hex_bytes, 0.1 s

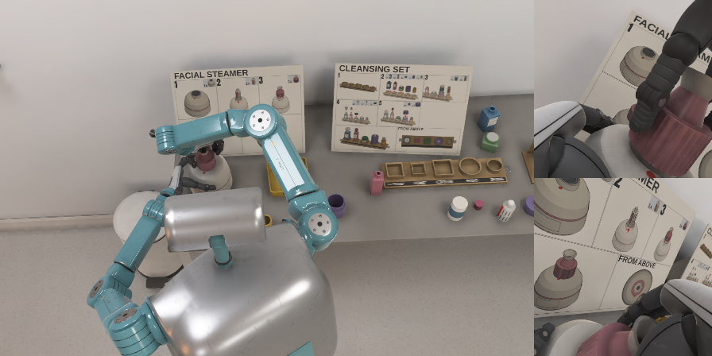R -266 1454 1051, 0 100 0, 76 0 65, 67, tips 16 6 124, 22 87 126, 4 88 125. L -277 1523 1044, 84 34 42, 45 1 -89, 96, tips 16 20 119, 22 -114 120, 5 -115 121. Base. Camera 1604, -4 83 55, 100 5 0

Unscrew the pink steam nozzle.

7FB8038087F27F68D16F780084D8008007B38008007C0800800800800800800800000800800800800800800800800800800800800
